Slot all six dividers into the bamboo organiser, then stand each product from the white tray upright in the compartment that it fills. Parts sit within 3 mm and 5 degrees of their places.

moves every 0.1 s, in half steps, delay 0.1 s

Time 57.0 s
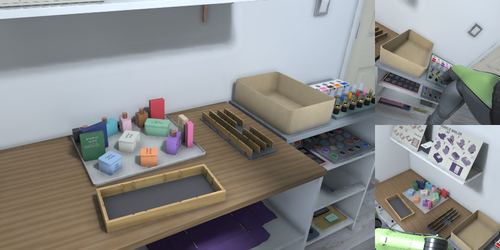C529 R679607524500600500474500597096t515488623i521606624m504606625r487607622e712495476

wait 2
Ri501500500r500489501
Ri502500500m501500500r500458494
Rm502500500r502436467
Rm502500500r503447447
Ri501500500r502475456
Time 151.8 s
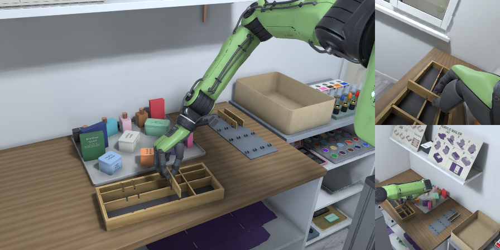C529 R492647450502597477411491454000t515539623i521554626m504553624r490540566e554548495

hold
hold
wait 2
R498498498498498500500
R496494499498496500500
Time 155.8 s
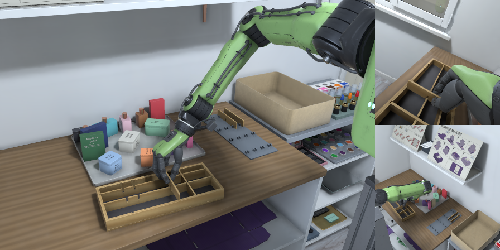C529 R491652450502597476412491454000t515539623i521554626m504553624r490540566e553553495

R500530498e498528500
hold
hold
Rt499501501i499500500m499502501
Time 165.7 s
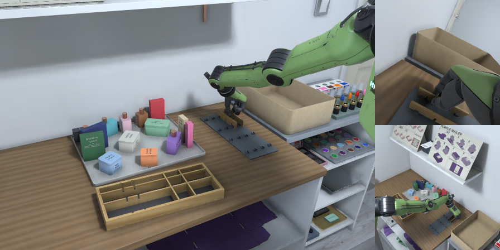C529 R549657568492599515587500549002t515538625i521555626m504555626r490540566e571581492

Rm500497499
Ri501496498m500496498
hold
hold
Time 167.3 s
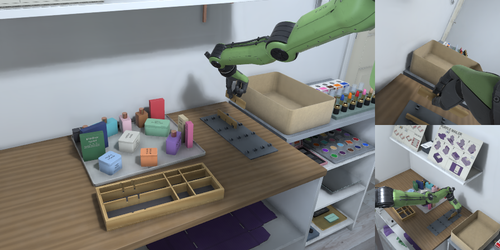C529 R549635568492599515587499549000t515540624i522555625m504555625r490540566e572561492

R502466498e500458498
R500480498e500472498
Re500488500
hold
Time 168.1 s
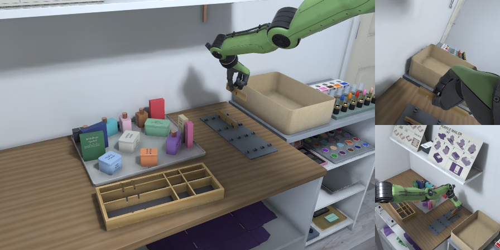C529 R549628568492599515587500549000t515540624i522555625m504555625r490540566e571552492

B500500512
B499500526
R495500497 B499500540
B498500552
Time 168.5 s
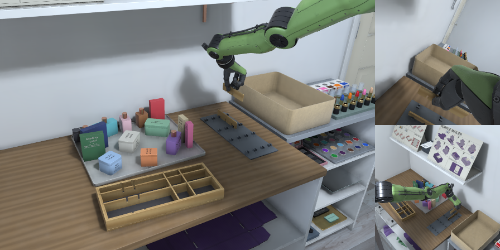C529 R543628565491599514585500552000t515540624i522555625m504555625r490540566e568552490

R497498496 B498500562
R498498498502498500500 B498500569
B498500574
R500500498500500500500 B498500577
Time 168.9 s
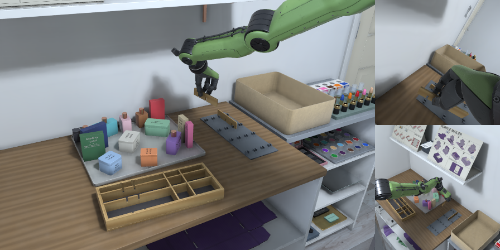C529 R513628549488598513575500566000t515540624i522555625m504555625r490540566e551553480

B498500577
R500498498 B498500574
B498500568
B498500560
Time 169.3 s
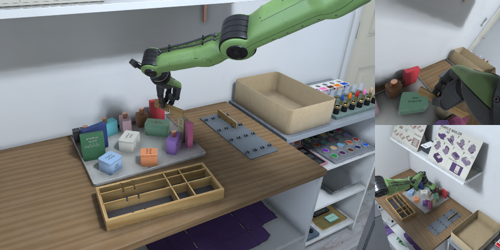C529 R479628522486598510558500581000t515540624i522555625m504555625r490540566e532553463

B498500550
R502500502 B499500539
R503500504 B500500526
B500500512
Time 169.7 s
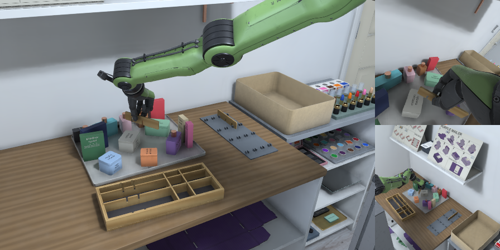C529 R461628499485598508545500589000t515540624i522555625m504555625r490540566e522553449

R501500504
hold
hold
hold
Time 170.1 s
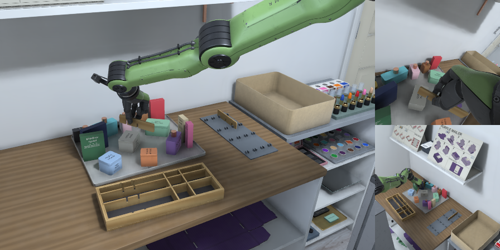C529 R459628496485599508543500590000t515540624i522555625m504555625r490540566e521553447

R500498498
hold
hold
hold
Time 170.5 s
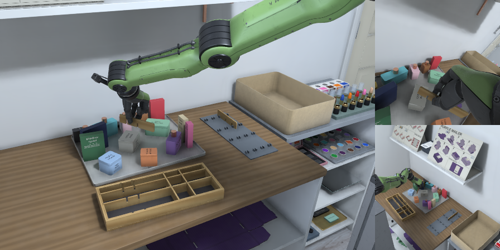C529 R459628496485598508543500590000t515540624i522555625m504555625r490540566e521553447

R503500483498508500500
R506502460498520500500
R511502431496534501500
R516502407496544499500
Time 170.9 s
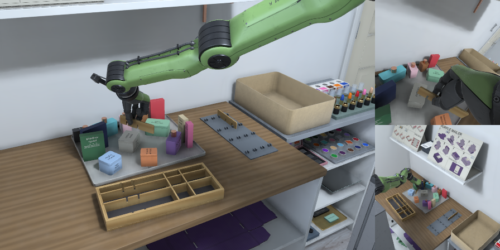C529 R459628493485599508549501587000t515540624i522555625m504555625r490540566e520553446

R519502390498548498500
R522504382500548498500
R521502378501544496500
R519500378501540496500
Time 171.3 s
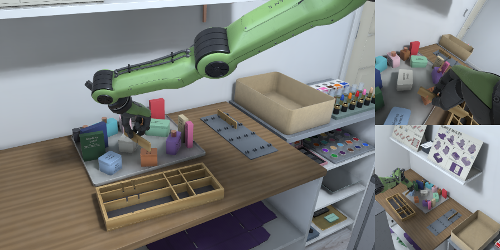C529 R463629471488599511575501566000t515540624i522555625m504555625r490540566e517555436

R517502387501532496500
R515502397503524495500
R513502422504516497500
R508500447502510498500
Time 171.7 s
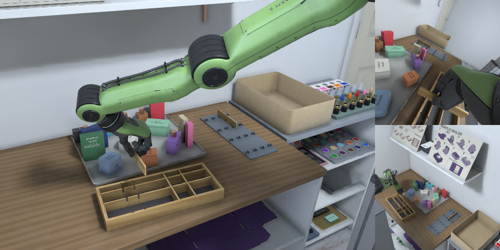C529 R467629447494599515589498546000t515540624i522555625m504555625r490540566e515556424

R503500475
hold
hold
hold
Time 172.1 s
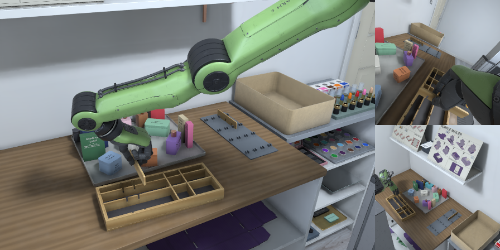C529 R469630440496599516591497542000t515540624i522555625m504555625r490540566e515557420

hold
hold
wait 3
R500504500
R500518500e498516500
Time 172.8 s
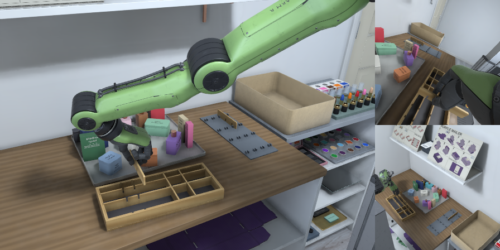C529 R469630440496599516591497542000t515540624i522555625m504555625r490540566e515556420

R500534500e500536500
R500548500e500544498
R498554500e497540496
R498554498e497542496
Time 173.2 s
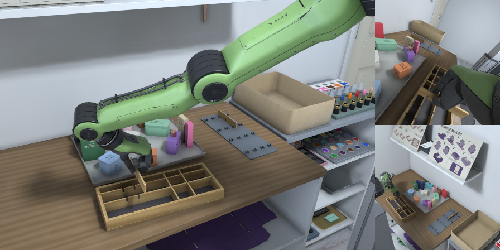C529 R469638441496599515591497542000t515540624i522555625m504555625r490540566e515562420

R498548498e500544498
R500540500502500500500e500546502
R500524500e503540504
Re500520502
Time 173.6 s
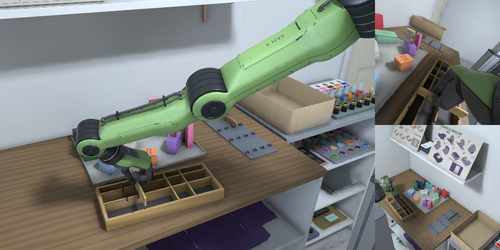C529 R469647440496599515591497542000t515540624i522555625m504555625r490540566e515572420

hold
hold
hold
hold
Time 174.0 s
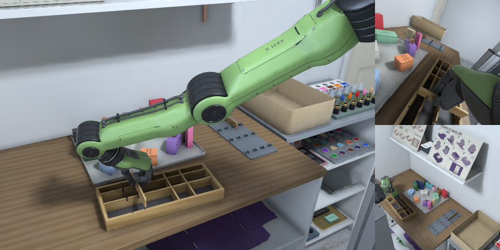C529 R469647440496599516591497542000t515540624i522555625m504555625r490540566e515574420

hold
hold
R500500500
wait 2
R500500500500502500500
R498498500498504498500
hold
R498498500500498500500
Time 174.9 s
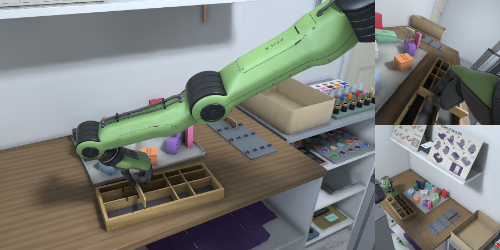C529 R468648441496599515591497541000t515540624i522555625m504555625r490540566e514573419

hold
hold
hold
hold
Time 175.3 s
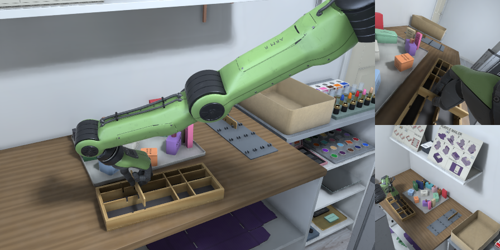C529 R468647441496599515591497542000t515540624i522555625m504555625r490540566e514573420

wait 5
R500508500e500508500
R500516500e500516500
R500520500e500520500
Re500512500
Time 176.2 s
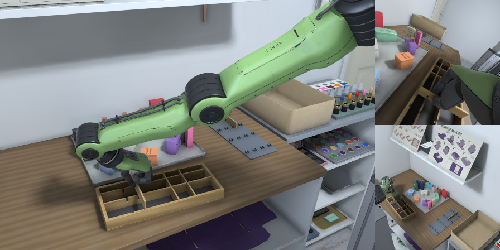C529 R468650441496599515591497542000t515540624i522555625m504555625r490540566e514575420

hold
hold
hold
hold
R500502498
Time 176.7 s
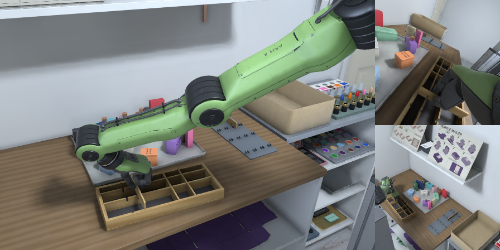C529 R468650441496599515591497542000t515540624i522555625m504555625r490540566e514577420

R500510498e500508498
R500522500e500522500
R500532500e500532500
R500530500e500530500
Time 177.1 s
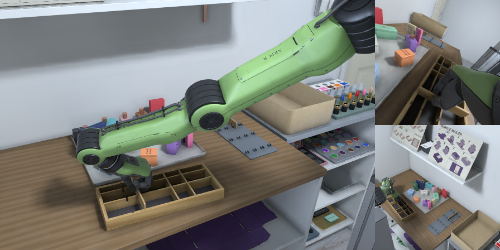C529 R468654441496599515591497542000t515540624i522555625m504555625r490540566e514579420

R500516498e500518500
hold
hold
R500502500
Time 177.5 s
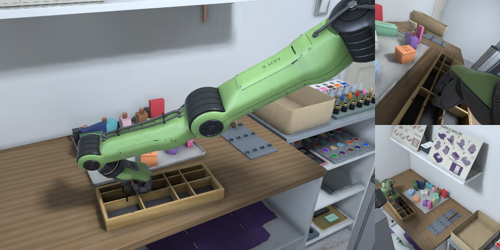C529 R468657440496599515591497542000t515540624i522555625m504555625r490540566e514583420

hold
Rt499495500i500504500m500505500
Rt499490499i500507500m500508499
Rt499487499i499507500
Rt499493500i500507500m500506500
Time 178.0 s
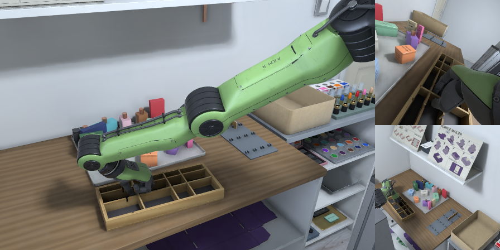C529 R468657441496599515591497542011t514534624i522559625m504560624r490540566e514583420

Rt500501500i499502500m500501501
Rt500505501i500499501m500499501
Rm500498501
Rt500503500
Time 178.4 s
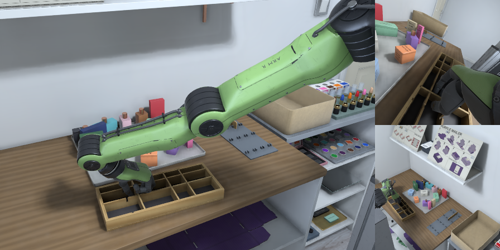C529 R468657440496599515591497542015t514532624i521563625m504562625r490540566e514583420

hold
Ri499499500
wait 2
R500496500
R500484500e500486500
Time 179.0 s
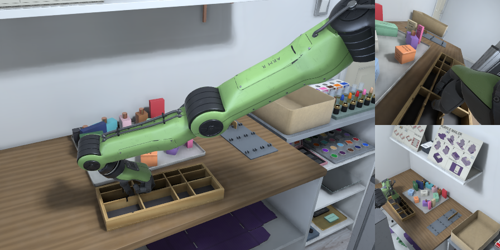C529 R468657440496599515591497542012t514534624i521561626m504561625r490540566e514583420

R500468500e498466500
R502458500e498454498
R502460500e500456498
R502470500e500468500
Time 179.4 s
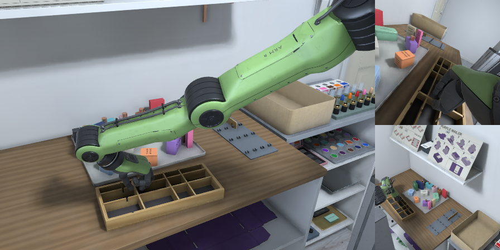C529 R468650441496599515591497542012t514534624i521561626m504561625r490540566e514577420

R500484500e500484500
R500496500
hold
hold
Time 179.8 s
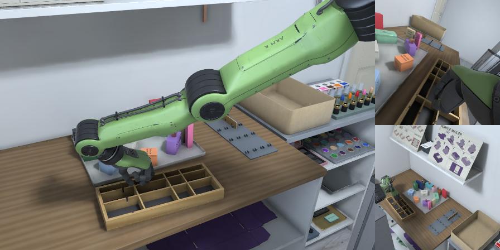C529 R468647441496599515591497542012t514534624i521561626m504561625r490540566e514573420

hold
B499500496
B496500486
B492500471
R503500504 B488500455
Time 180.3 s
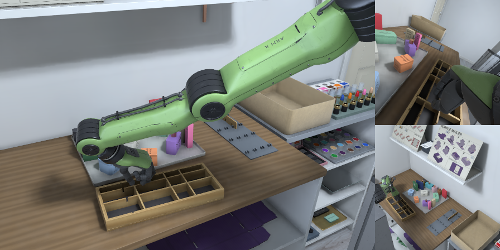C529 R469647443496599515591497541012t514534624i521561626m504561625r490540566e515573422

B485501443
B483501433
R500498502500502500500 B481501428
B480501426
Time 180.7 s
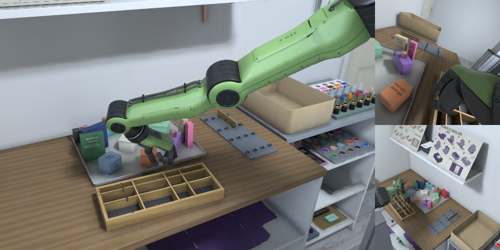C529 R486647469499599516597497526012t514534624i521561626m504561625r490540566e528573440

B480501427
R502500500 B482501432
B484501440
R498500498 B487501451
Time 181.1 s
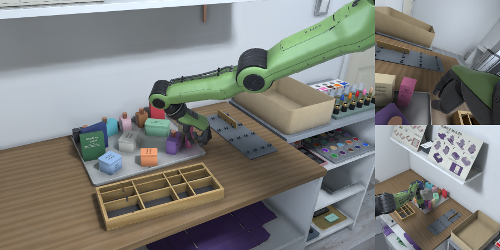C529 R515647498502599515600497504012t514534624i521561626m504561625r490540566e548572462

B490501465
R497498496 B495500480
R497500496
R495500495500498500500
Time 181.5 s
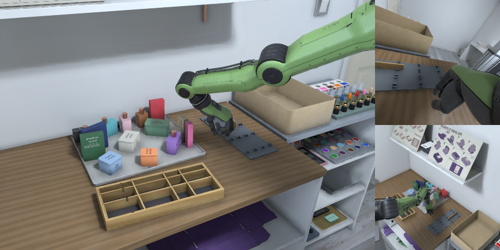C529 R532647512504599515600497493012t514534624i521561626m504561625r490540566e561572471

hold
hold
hold
hold
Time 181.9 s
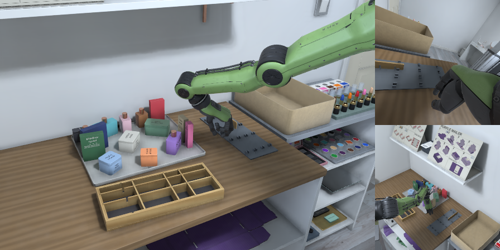C529 R531647511504599515600497494012t514534624i521561626m504561625r490540566e561573471

hold
hold
R508498519500496500500t501500500i503499500m503500500
R517498544500490502500t502505499i503497499m502498499r500500498
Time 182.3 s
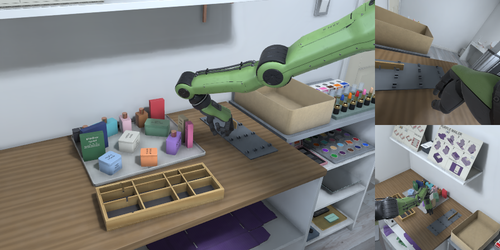C529 R531647511504599515600497494012t514534624i521561626m504561625r490540566e561573471

R527498576499482504500t501499501i503499500m502498500r500500499
R536496599499474504500i501500500
R541494614501464504500r500500501
R540494619501456504500t500499500
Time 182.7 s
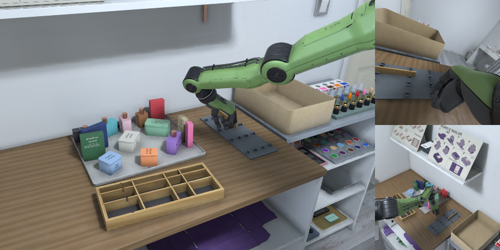C529 R536646525500599515600500506010t515535625i524559625m506560625r490540565e567573477

R537494615503452504500
R533494604504452501500
R523496577504462499500
R514496548504474499500
